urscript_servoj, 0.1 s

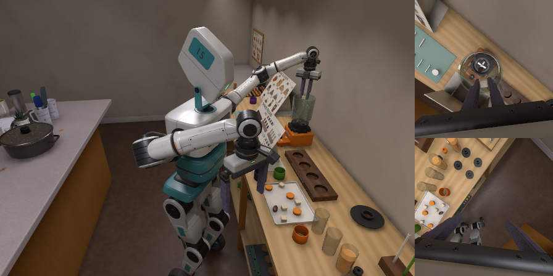R joints 146 52 -121 84 -60 109 -127, 430 -359 361, 0 0 -100, -42 -91 0, 128. L joints 149 66 -131 52 -83 115 -119, 378 635 335, 0 0 -100, 99 -14 0, 24. Torso joints 388. Base. Camera 651 -913 932, -46 73 -51, 85 52 -2
servoj([2.5420, 0.9096, -2.1133, 1.4699, -1.0457, 1.8942, -2.2226]) # right
rq_move(0) # right
servoj([2.6072, 1.1601, -2.2784, 0.9103, -1.4519, 2.0058, -2.0707]) # left
rq_move(207) # left
set_torso([0.388])
set_base([0.000, 0.000, 0.0000])

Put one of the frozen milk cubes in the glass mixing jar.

servoj([2.5663, 1.2761, -2.2212, 1.0247, -1.5208, 1.9725, -2.0380]) # left
rq_move(213) # left
set_base([0.000, 0.000, 0.0002])
